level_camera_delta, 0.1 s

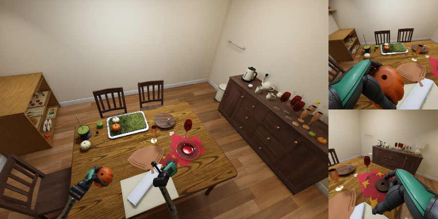R 71 1009 509, -13 83 55, 84 -20 50, 61, tips 15 -5 125, 15 97 126, 6 45 63, -10 43 56, -22 42 51. L -352 984 412, 46 84 28, 53 -1 -85, 96, tips 15 19 120, 22 -108 123, 4 -108 124, -13 -105 122, -27 -99 105. Base. Camera 1414, 3 68 73, 100 -5 0

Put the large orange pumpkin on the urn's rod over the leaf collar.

R505501501500500501485t500509502i499490501m500500500r500499500l500500500 L505499501500500501500t498489502i499507502m501507501r502505501l500499499 B523465454
